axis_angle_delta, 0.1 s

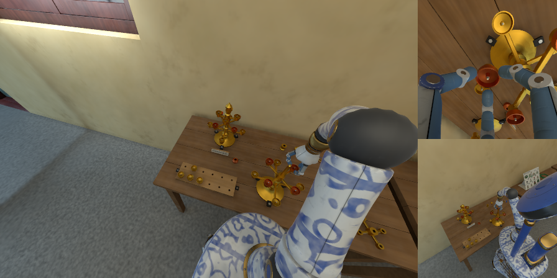R 505 -35 194, 2 0 -100, -63 78 -1, 37, tips 0 -26 146, 24 13 147, -23 14 146. Base. Camera 9 185 829, 57 28 -78, 44 -90 0

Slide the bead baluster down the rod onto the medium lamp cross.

position: 0.7 0.9 2.2; gripper: 5.4; thumb: 0.0 -1.0 0.0; index: 0.8 0.5 0.0; middle: -0.8 0.5 0.0
base: 0.0 0.0 0.0
